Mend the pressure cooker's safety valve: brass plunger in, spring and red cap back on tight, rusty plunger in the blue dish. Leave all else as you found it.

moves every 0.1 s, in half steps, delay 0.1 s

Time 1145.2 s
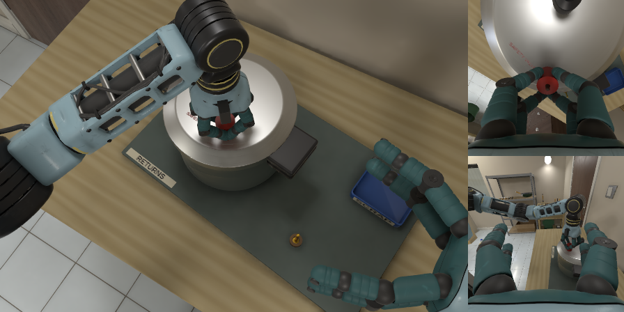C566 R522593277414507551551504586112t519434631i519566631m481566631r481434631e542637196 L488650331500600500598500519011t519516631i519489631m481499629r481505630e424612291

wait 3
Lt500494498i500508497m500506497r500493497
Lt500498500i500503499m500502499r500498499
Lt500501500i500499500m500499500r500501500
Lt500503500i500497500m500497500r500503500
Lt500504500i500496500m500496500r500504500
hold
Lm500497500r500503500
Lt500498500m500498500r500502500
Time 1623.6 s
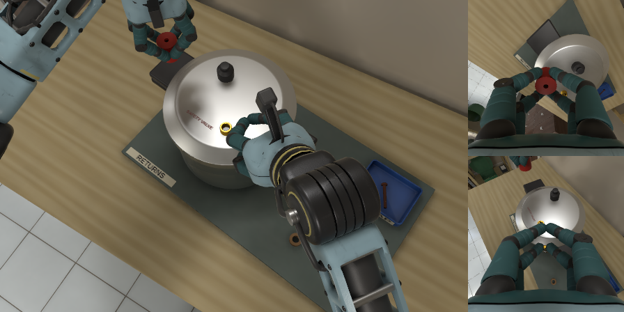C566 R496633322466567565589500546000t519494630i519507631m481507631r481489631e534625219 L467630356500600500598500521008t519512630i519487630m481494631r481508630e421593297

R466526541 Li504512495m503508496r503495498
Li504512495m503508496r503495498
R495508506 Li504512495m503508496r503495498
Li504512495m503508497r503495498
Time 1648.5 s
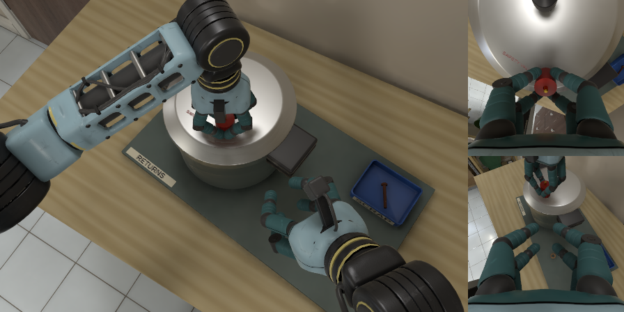C566 R511634293463567565587500549020t519482631i519518631m481518631r481482631e549632192 L489651332500600500599500485011t519513630i519486630m481492629r481505630e424610292

L496500500500638500500t500494497i500512495m500509496r500488494e493482507
L496500500500642500500t500493497i500514494m500510495r500487493
L496498500500644500500t500492497i500516494m500512494r500485492
L498498500500644500500
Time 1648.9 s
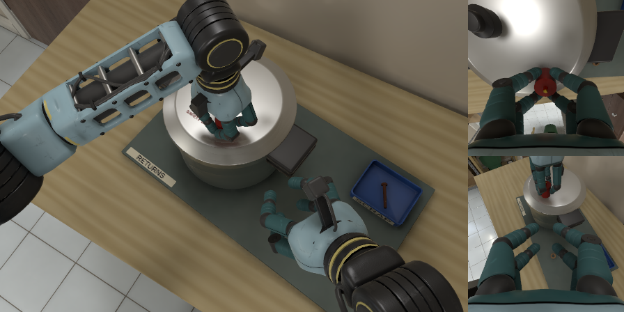C566 R511634293463567565587500549020t519482631i519518631m481518631r481482631e549632192 L488651332499600500559500419010t519513630i519486630m481492629r481504630e423607293

L498498500500644498500t500493497
L498498500500644500500
L498498500500644500500i500515493
L500498498500644500500e499482506
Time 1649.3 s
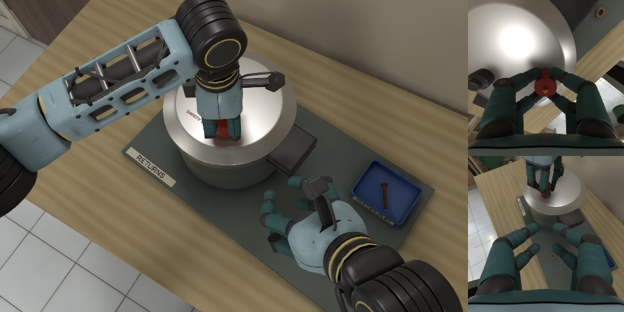C566 R511634293463567565587500549020t519482631i519518631m481518631r481482631e549632192 L488651332500600500482500402010t519512629i519487630m481492629r481504630e422606294

L500498498500644500500
L500498498500644500500
L500498498500644500500
L500498496500644500500
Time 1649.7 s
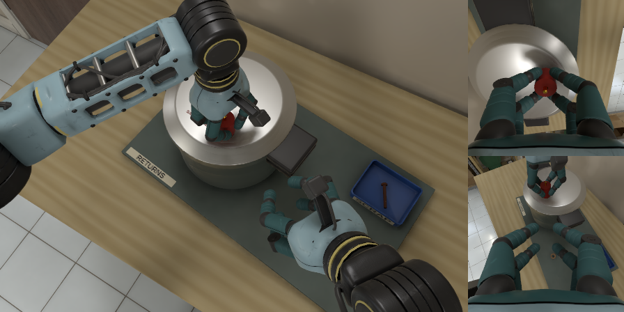C566 R511634293463567565587500549020t519482631i519518631m481518631r481482631e549632192 L488651333500600500416500446009t519512629i519487630m481492629r481504630e421604295

L500498496500644500500
L500498496500644502500
L500498496500644502500e506484501
L501498494500644502500
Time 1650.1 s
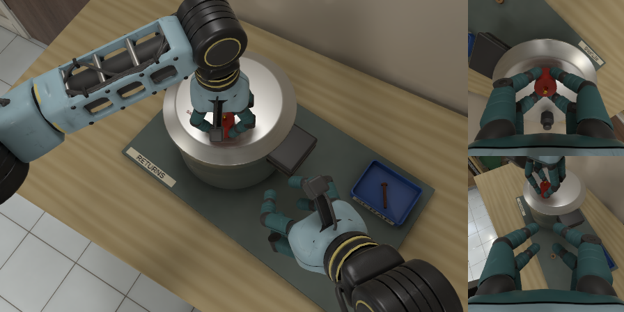C566 R511634293463567565587500549020t519482631i519518631m481518631r481482631e549632192 L488651333500600500403500523009t519512629i519487630m481492629r481504630e421602296

L501498494500646500500
L499498494500646500500
L499498494500644500500
L499498494500644500500
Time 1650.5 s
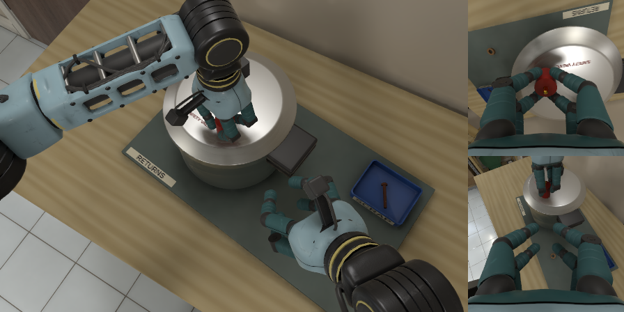C566 R511634293463567565587500549020t519482631i519518631m481518631r481482631e549632192 L489651333500600500450500587009t519513629i519487630m481492629r481504630e421601296

L499498494500644500500
L497498494500644500500e502490500
L497498494500644500500
L496498496500644500500
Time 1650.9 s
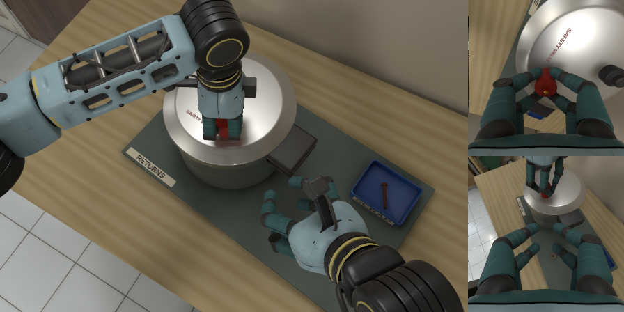C566 R511634293463567565587500549020t519482631i519518631m481518631r481482631e549632192 L489651332500600500529500596009t519513629i519487630m481493629r481504630e421599296

L496498496502638500500
L496498496502600500500
hold
L496498498500522500500
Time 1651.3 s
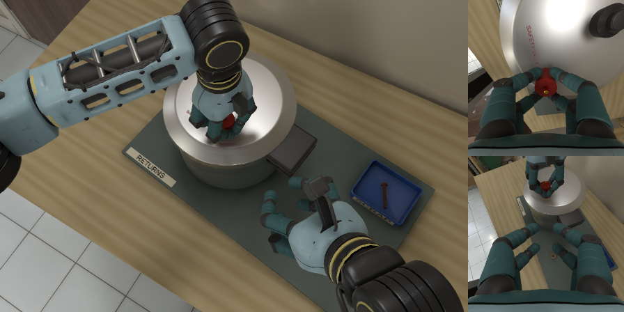C566 R511634293463567565587500549020t519482631i519518631m481518631r481482631e549632192 L489651332500600500579500561009t519513629i519487630m481493629r481504630e420599296

Lt499495498i501512495m500509496r501488493
Lt499497499i501509496m500506497r501490495
Lt499495498i501511495m500508496r501489494
Lt500496499i501509496m500506497r501490495
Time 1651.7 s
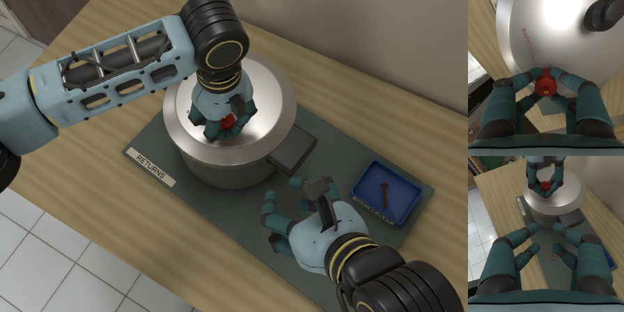C566 R511634293463567565587500549020t519482631i519518631m481518631r481482631e549632192 L489651332500600500581500559011t519514630i519487630m481492629r481505630e420599296

Lt500498500i501505499m500503499r501495498
L498498498500502500500t501500500i500500501m500501500r500500501
L496498498500504500500t500502500i500498500m500498500r500502500
Lt500504500i500496500m500496500r500504500
L496500500500478500500t499507500i500493500m500490501r500513500
L496500500500432500500t499508500i500492500m500487501r500517500e504494500
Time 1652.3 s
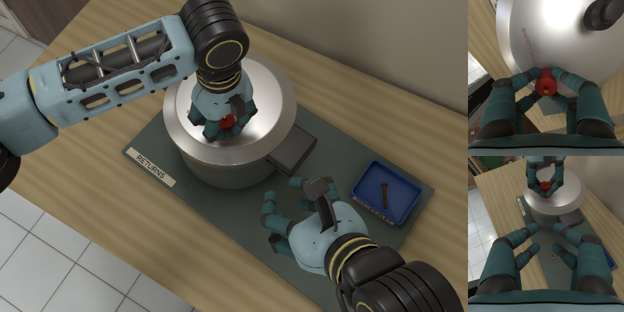C566 R511634293463567565587500549020t519482631i519518631m481518631r481482631e549632192 L489651332500600500581500558017t519517630i519484630m481489629r481507630e420599296

L496498500500390500500t500505501i500496501m500491502r500518500
L496498500500366500500t500500501m500495501r500510500
L498496498500356500500r500502500
L498498498500354500500r500497500
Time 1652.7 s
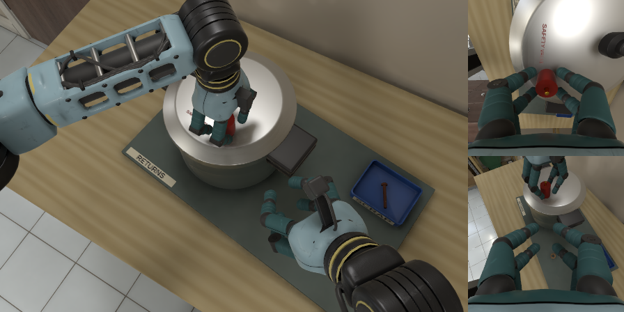C566 R511634293463567565587500549020t519482631i519518631m481518631r481482631e549632192 L488651332500600500536500593028t518522631i519478631m481479631r481525631e420599297

L498498496500352500500
L498498498500352500500
L498498498500352500500
L498498498500352500500e506506497
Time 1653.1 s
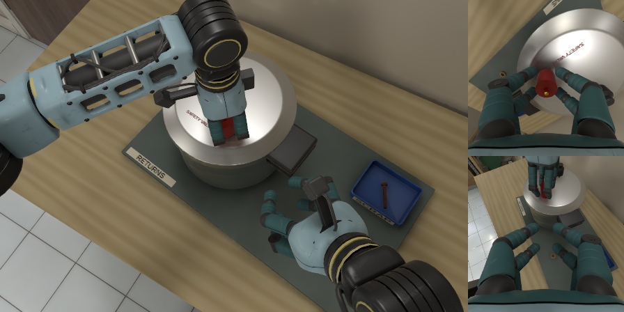C566 R511634293463567565587500549020t519482631i519518631m481518631r481482631e549632192 L488651332500600500455500589026t518521631i519478631m481479631r481521631e421601296

L498500496500354500500
L498498496500354500500
L498498498500354500500
L498498498500352500500
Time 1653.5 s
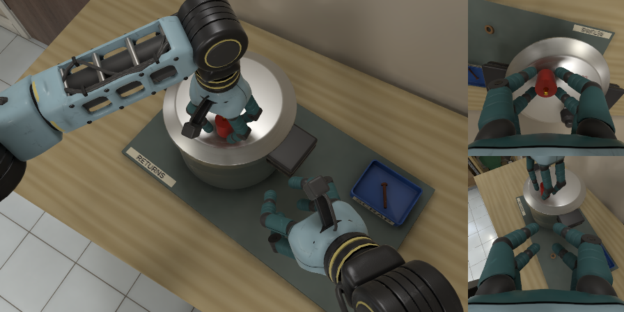C566 R511634293463567565587500549020t519482631i519518631m481518631r481482631e549632192 L488651332500600500404500527026t518521631i519478631m481479631r481521631e421602296

L498498498500352500500e506504497
L498498498500352500500
L498498498500352500500
L498498498500352500500
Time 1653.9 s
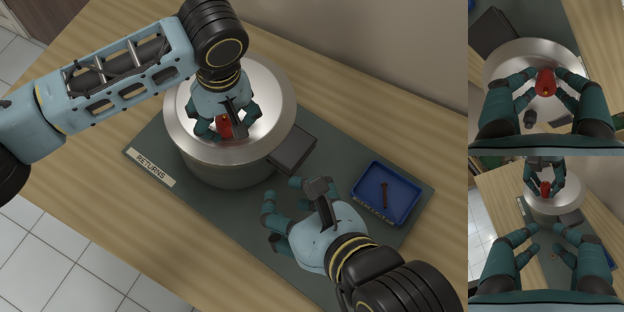C566 R511634293463567565587500549020t519482631i519518631m481518631r481482631e549632192 L488651332500600500415500447026t518521631i519478631m481479631r481521631e422603295

L498498498500354500500
L498498498502354500500
L498500496502354500500
L498498498502352500500e507508495
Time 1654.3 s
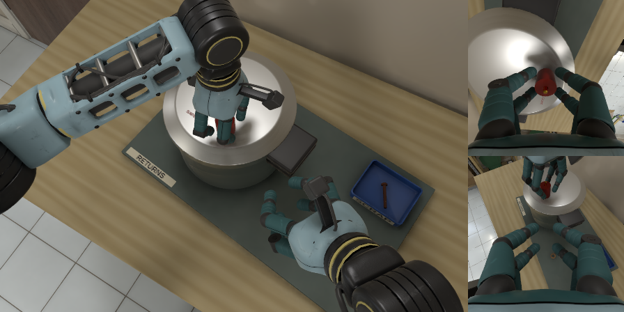C566 R511634293463567565587500549020t519482631i519518631m481518631r481482631e549632192 L488651332500600500482500402026t518521631i519478631m481479631r481521631e423606294

L498498498500352498500
L498498498500352500500
L498498498500352500500
L498498498500352500500
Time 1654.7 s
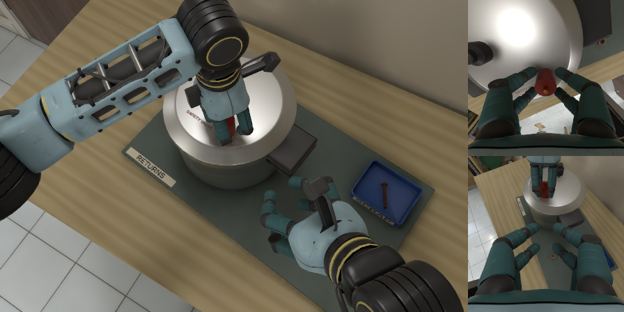C566 R511634293463567565587500549020t519482631i519518631m481518631r481482631e549632192 L488650332500600499560500420026t518521631i519478631m481479631r481521631e423607293

L498500496502352500500e507510495
L498500496502354500500
L496498498502378500500
L496498498500422500500
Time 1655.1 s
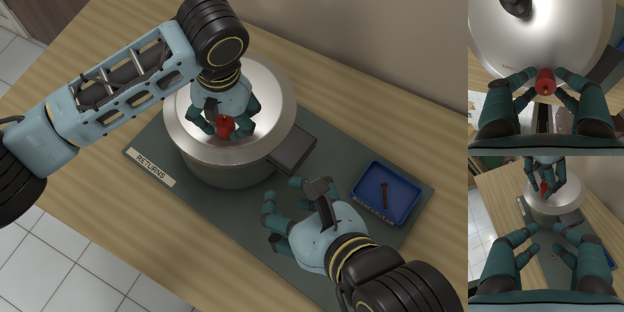C566 R511634293463567565587500549020t519482631i519518631m481518631r481482631e549632192 L488650332500600500600500491026t518521631i519478631m481479631r481521631e424610292

hold
hold
Lt500495500i500506500m500505500r500496501
hold
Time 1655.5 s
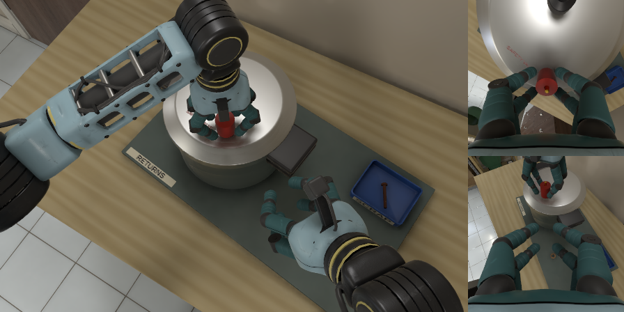C566 R511634293463567565587500549020t519482631i519518631m481518631r481482631e549632192 L488650332500600500599500515026t518521631i519479631m481479631r481521631e424610292

Lt500495500i500506500r500496500
Lt500495500i500506500m500505500r500495500
Lt500495500i500506500m500505500r500494500
Lt500499500i500506500m500505500
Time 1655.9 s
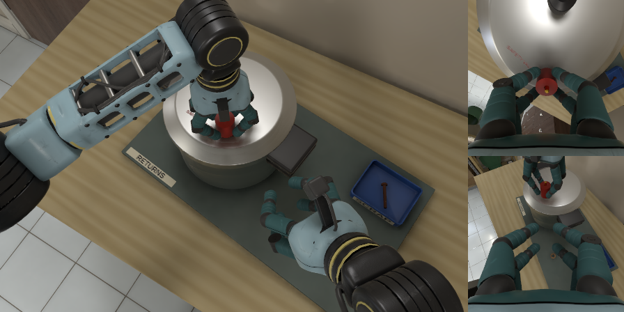C566 R511634293463567565587500549020t519482631i519518631m481518631r481482631e549632192 L488650332500600500599500515013t518515632i519486631m481485631r481516631e424610292

Li500501499m500505500r500495500
Lt500501499m500502500r500494500
Lt500493498i500508497m500505498r500494498
Lt500489497i500514495m500510496r500489495
Lt500489496i500515494m500511495r500488494
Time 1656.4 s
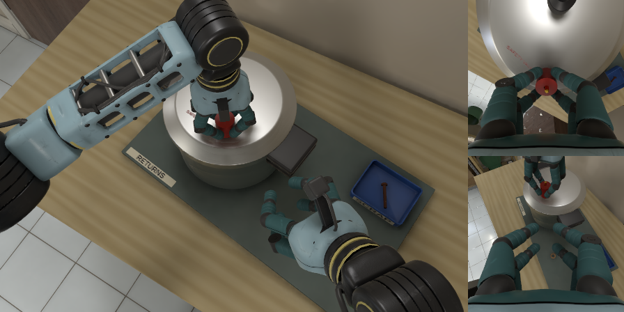C566 R511634293463567565587500549020t519482631i519518631m481518631r481482631e549632192 L488650332500600500599500515008t519513631i519488631m481489631r481511631e424610292

L498498498
hold
Lm500509496
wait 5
L498496496
hold
hold
hold
L498496498500546500500
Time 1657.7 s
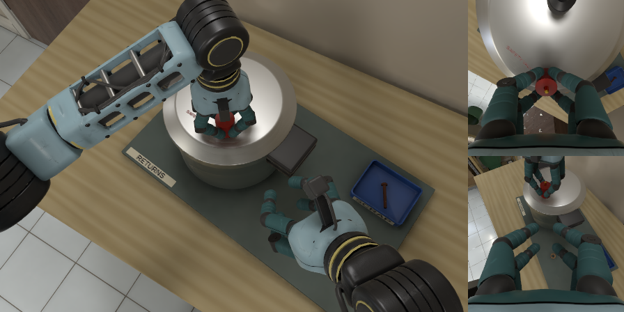C566 R511634293463567565587500549020t519482631i519518631m481518631r481482631e549632192 L488651332500600500599500515005t519510630i519490631m481491630r481510631e424610292

L498496498500592500500
L498496498500628500500
L498496498500640500500t499493497i500515494m500511495r500488494
L498496498500644500500t499492496i500516492m500513494r500486493e495480508
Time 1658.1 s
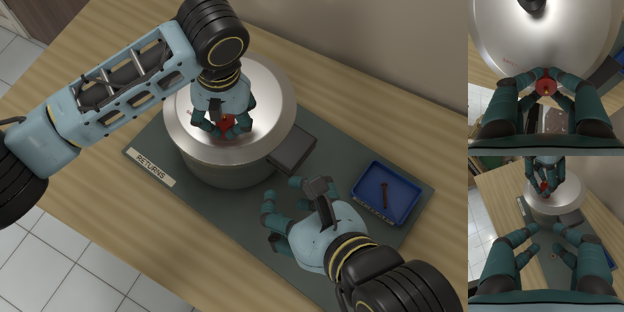C566 R511634293463567565587500549020t519482631i519518631m481518631r481482631e549632192 L488651332500600500594500467004t519510630i519490631m481491630r481510631e424609293

L498496498500646500500t499490496i500518491m500514493r500484492
L498496496500648498500
L498496496500648498500r500485492
L498496496500648500500
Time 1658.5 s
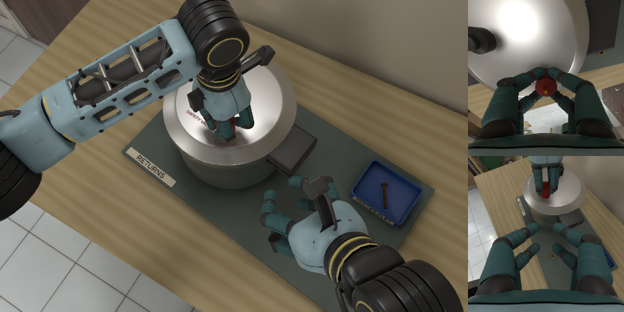C566 R511634293463567565587500549020t519482631i519518631m481518631r481482631e549632192 L488651332500600500540500408003t519509630i519490631m481491630r481510630e422606294

L498496496500646500500
L498496496500646500500
L498496496500646500500e501480506
L498496496500648502500
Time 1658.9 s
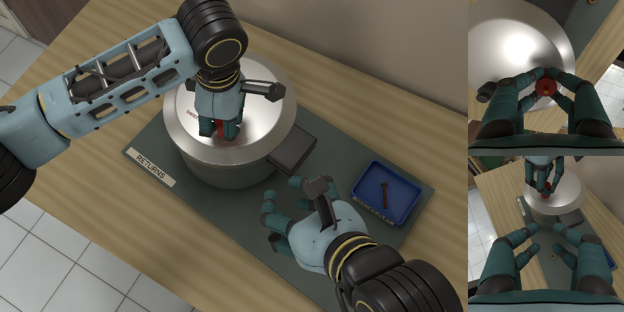C566 R511634293463567565587500549020t519482631i519518631m481518631r481482631e549632192 L488651333500600500459501409003t519509630i519490631m481491630r481509630e421605295

L498496496500648502500
L498496496500648502500
L498496496500646500500
L496496496500646500500
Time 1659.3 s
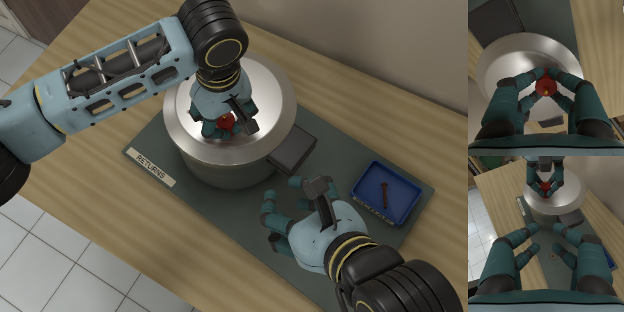C566 R511634293463567565587500549020t519482631i519518631m481518631r481482631e549632192 L488651333500600500405500469003t519509630i519490631m481491630r481509630e421603296

L496496496500646500500
L496496496500648500500
L496496496500648500500e504484502
L496496496500648500500
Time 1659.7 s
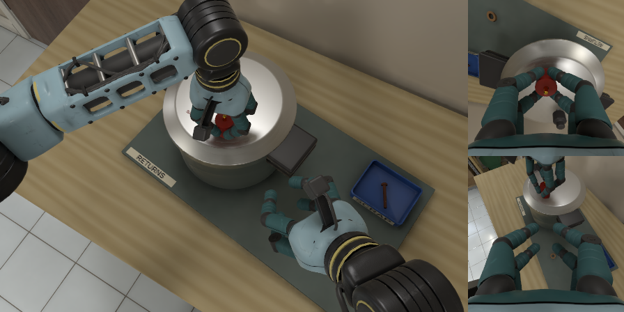C566 R511634293463567565587500549020t519482631i519518631m481518631r481482631e549632192 L488651332500600500413500549003t519509630i519490631m481491630r481510630e420601296

L496496496502646500500
L496496496502646500500
L496496498502646500500
L496496498500648500500
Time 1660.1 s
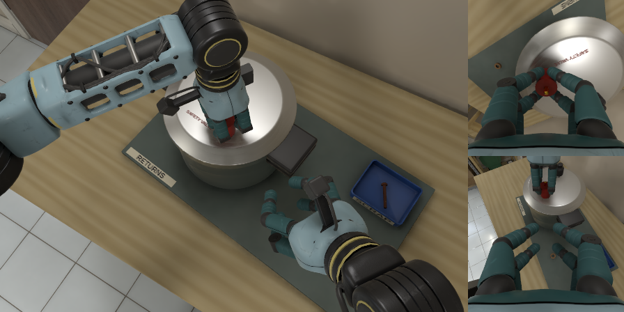C566 R511634293463567565587500549020t519482631i519518631m481518631r481482631e549632191 L488651332500600500477500597003t519509630i519490631m481492630r481510630e420600296

L496496498500648500500
L496496498500648500500
L498496498502640500500t499492496i500517492r500485493e506484503
L498496498502602500500t499496498i500511495m500507496r500491495
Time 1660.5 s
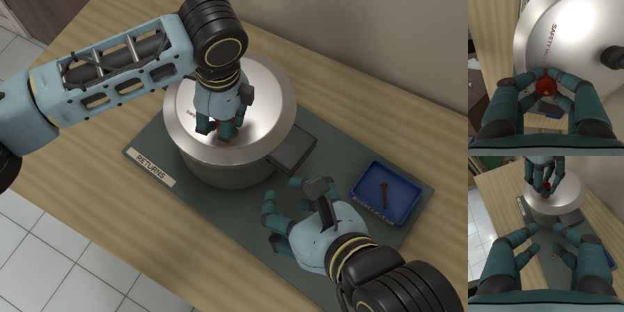C566 R511634293463567565587500549020t519482631i519518631m481518631r481482631e549632192 L488651332500600499556501583003t519509630i519490631m481492630r481510630e420599296

L498496498500560500500t499505500i500498499m500496500r500503499
L498496498500526498500t499511501i500489500m500488501r500511500
L498496498500502498500t500511501i500488500m500487501r500511501
L498496498500456500500t500510501i500489500m500488501r500511501
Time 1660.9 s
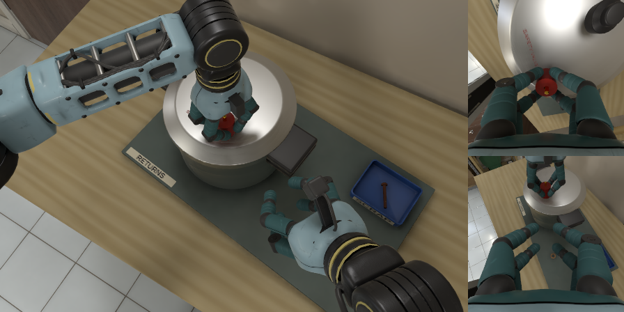C566 R511634293463567565587500549020t519482631i519518631m481518631r481482631e549632192 L488651332500600500581500558016t518517630i519485630m481485630r481516630e420597297

L496498498500410500500t500504501i500495501m500495501r500505501
L498500498500376500500t500501500i500499500r500501500
L498500498500360500500t500499500m500501500
L498498498500354500500i500501500r500499500
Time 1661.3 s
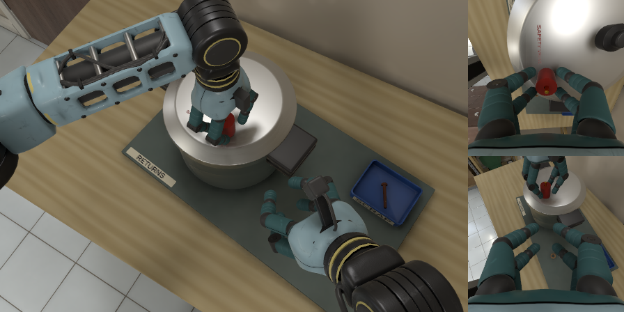C566 R511634293463567565587500549020t519482631i519518631m481518631r481482631e549632192 L488651332500600500545500589029t519523631i519478631m481478631r481522631e420599297

L498498496500352500500t500499500
L498500496500352500500e504506496
L498500496500352500500
L498498498500352500500
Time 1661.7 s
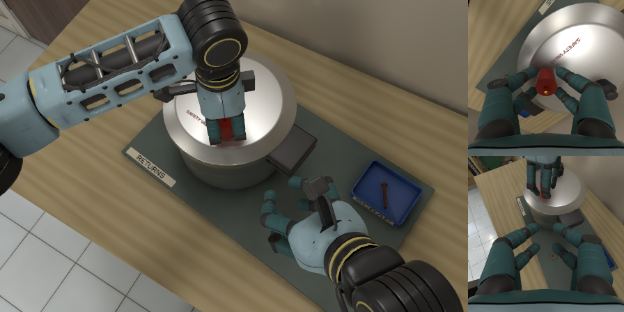C566 R511634293463567565587500549020t519482631i519518631m481518631r481482631e549632192 L488651332500600500465500594027t519522631i519478631m481478631r481522631e420600296

L498498498500354500500
L498498498500354500500
L498500498500354500500e506504497
L498498498500352500500
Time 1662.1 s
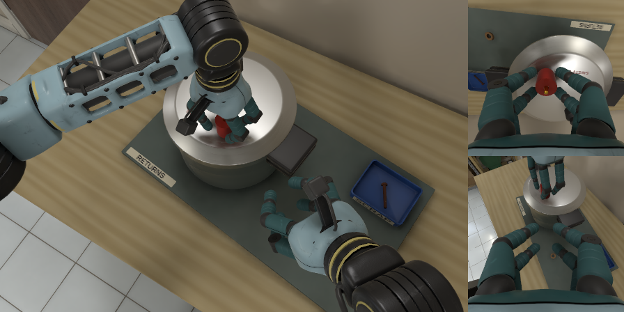C566 R511634293463567565587500549020t519482631i519518631m481518631r481482631e549632192 L488651332500600500407500537027t519522631i519478631m481478631r481521631e421602296

L498498498500352500500
L498498498500352498500
L498500498500352498500
L498500498500352500500
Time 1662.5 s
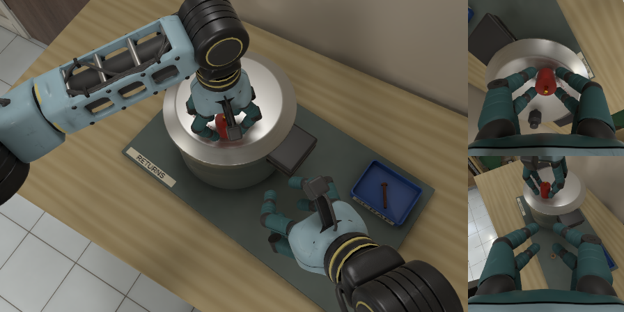C566 R511634293463567565587500549020t519482631i519518631m481518631r481482631e549632192 L488650332500600500410500456027t519522631i519478631m481478631r481521631e421603295

L496498498500352500500
L498498498500354500500e506504497
L498500496500354500500
L498498498502354500500
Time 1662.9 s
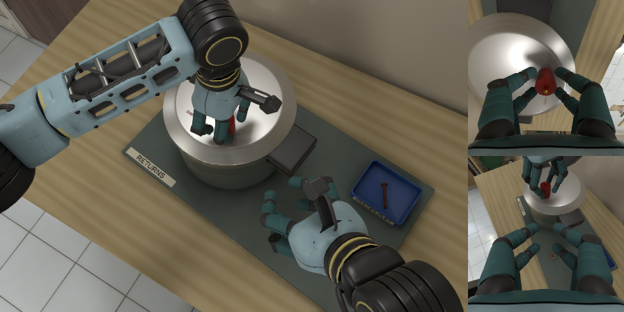C566 R511634293463567565587500549020t519482631i519518631m481518631r481482631e549632192 L488651332500600500472500404027t519522631i519478631m481478631r481521631e422605295

L498498498500352500500
L498498498500352500500
L498500498500352500500
L496500498502352500500
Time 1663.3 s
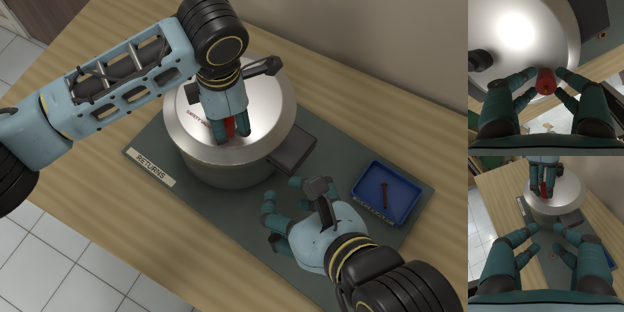C566 R511634293463567565587500549020t519482631i519518631m481518631r481482631e549632192 L488650332500600499552499415027t519522631i519479631m481478631r481521631e423607294

L498498496502352500500e507510495
L498500496502354500500
L498498498500362500500
L498498498500400500500
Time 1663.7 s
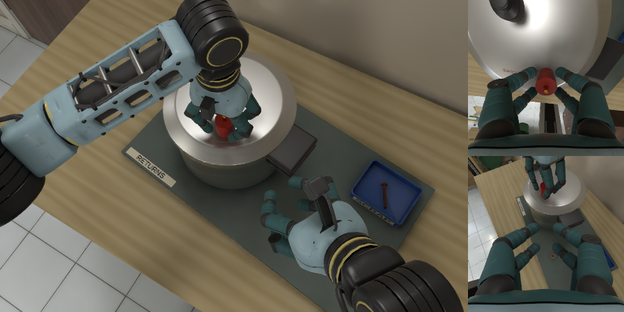C566 R511634293463567565587500549020t519482631i519518631m481518631r481482631e549632192 L488651332500600500598500480027t519522631i519479631m481478631r481521631e424609293

L498498498500442500500
L498500498
Lt500495500i500505500m500505500r500495500
hold
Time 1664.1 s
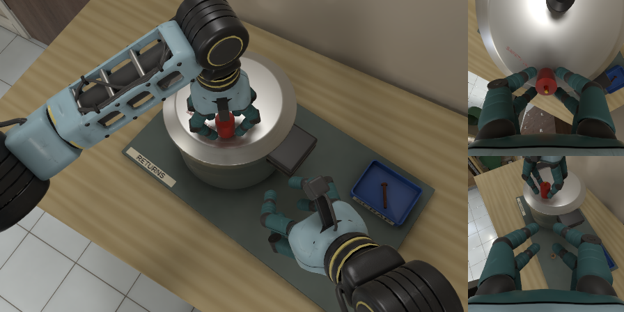C566 R511634293463567565587500549020t519482631i519518631m481518631r481482631e549632192 L488651332500600500599500515027t519521631i519479631m481479631r481521631e424610292

Lt500495500r500495500
Lt500495500i500505500m500505500r500495500
Lt500495500i500505500r500495500
Lt500495500m500504500r500495500
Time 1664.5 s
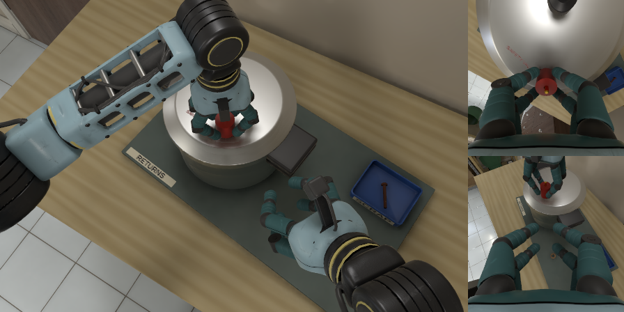C566 R511634293463567565587500549020t519482631i519518631m481518631r481482631e549632192 L488651332500600500599500515014t519515631i519485631m481484631r481515631e424610292

Lt500495500i500505500m500505500r500495500
Lt500494500i500505500r500499500
Lt500494500i500499500m500505500r500501500
Lt500493499i500499500m500506500
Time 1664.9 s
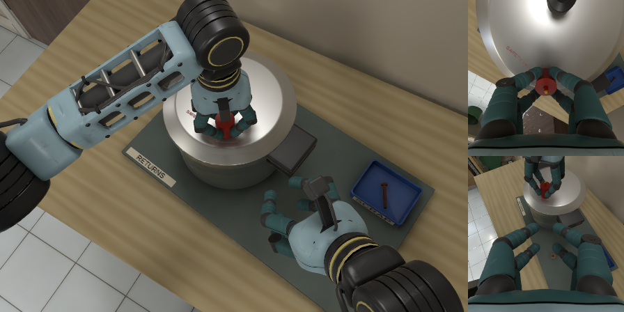C566 R511634293463567565587500549020t519482631i519518631m481518631r481482631e549632192 L488651332500600500599500515007t519511632i519488632m481488632r481513631e424610292

hold
Lm500507499
Lt499494497i500506498m500507497r500495498
Lt499490495i500513495m500513494r500488495
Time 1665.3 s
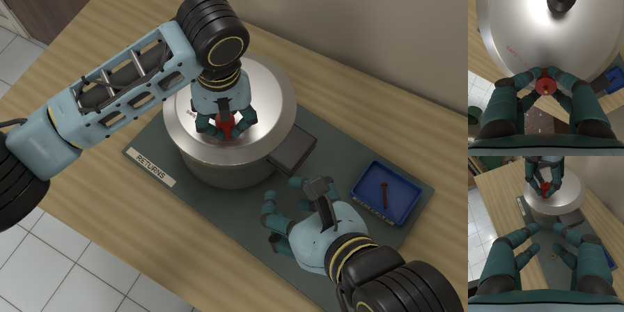C566 R511634293463567565587500549020t519482631i519518631m481518631r481482631e549632192 L488650332500600500599500515006t519509632i519487631m481489632r481513631e424610292

Lt499486493i500518492m500519490r500482492
Lt499485493i500518492m500519490r500483492
hold
Lt499490496i500511495m500513494r500489496
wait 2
L498498498500546500500t499489495i500513494m500515493r500487494
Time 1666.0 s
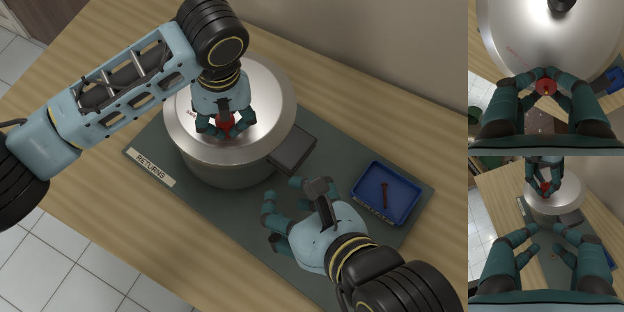C566 R511634293463567565587500549020t519482631i519518631m481518631r481482631e549632192 L488651332500600500599500515001t520507631i519490631m481491631r481511631e424610292

L498498498500592500500
L498498498500628500500
L496498498500642500500t498488494i500516492m500517491r500485493e493482507
L496498498500646500500t498487493i500518491m500519490r500483492
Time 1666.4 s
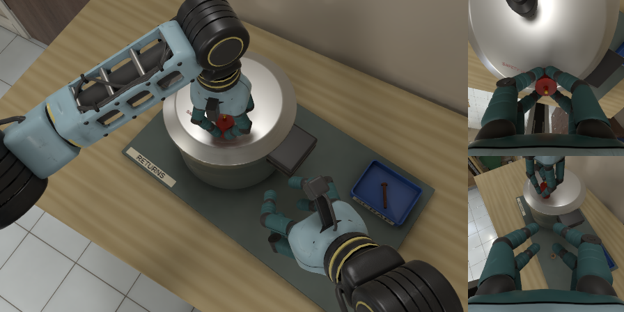C566 R511634293463567565587500549020t519482631i519518631m481518631r481482631e549632192 L488651332500600500591500458000t520506631i519490631m481491631r481510630e424608293

L496498498500646500500t498486492i500519490m500521488r500481490
L498498496500646500500m500521489
L496498498500646500500
L496498498500648500500t498487493r500482491
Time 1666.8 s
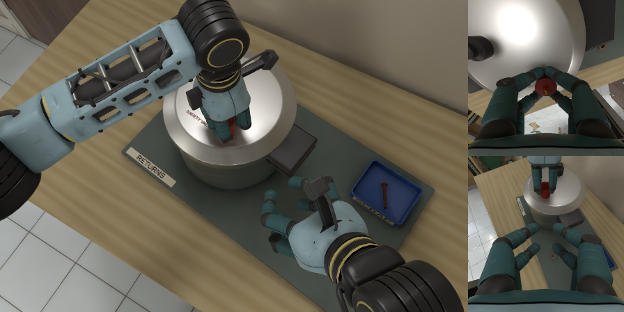C566 R511634293463567565587500549020t519482631i519518631m481518631r481482631e549632192 L488651332500600500530500405000t520505630i519490630m481492631r481510630e423606294

L496498498500648500500e497484506
L498498496498648500500
L498496498498646500500
L498496498498646500500
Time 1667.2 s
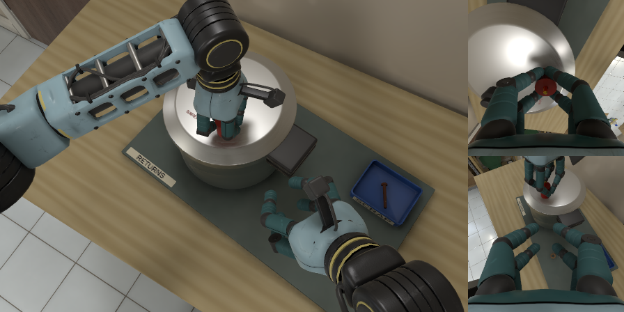C566 R511634293463567565587500549020t519482631i519518631m481518631r481482631e549632192 L488651332500600500450500413000t520505630i519490630m481492631r481510630e422604295

L498498496500646500500
L496498496500648500500
L496498496500648500500e500486504
L496498496500648500500
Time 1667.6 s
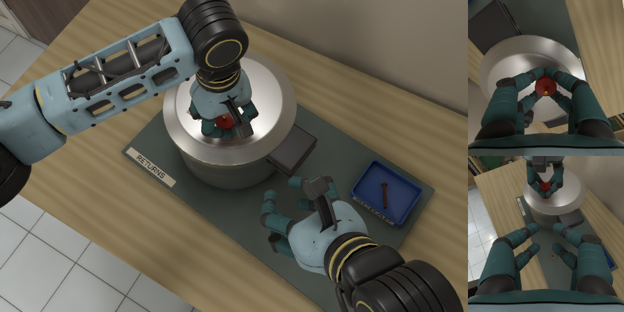C566 R511634293463567565587500549020t519482631i519518631m481518631r481482631e549632192 L488651332500600500402500478000t520505630i519490630m481492631r481510630e421603295

L498496496500648500500
L498498496500646500500
L496496496500646500500
L496498496500646500500
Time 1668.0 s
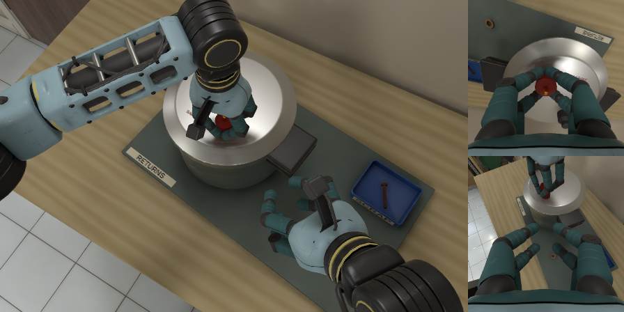C566 R511634293463567565587500549020t519482631i519518631m481518631r481482631e549632192 L488651332500600500418500557000t520505630i519490630m481492631r481510630e420601296

L496498496500648502500e504488500
L496498496500648502500
L496498496500648500500
L496496496500646500500
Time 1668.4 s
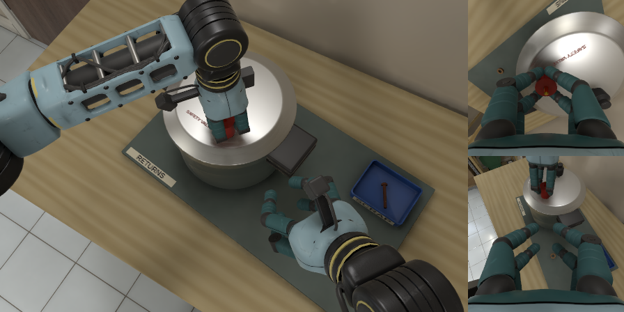C566 R511634293463567565587500549020t519482631i519518631m481518631r481482631e549632192 L488651332500600500487500599000t520505630i519490630m481492631r481510630e420600296

L496496498500646500500
L496498498502646500500e506488503
L496498498502640500500t499487494m500520490
L496498498500604500500t499494496i500512494m500512493r500489494
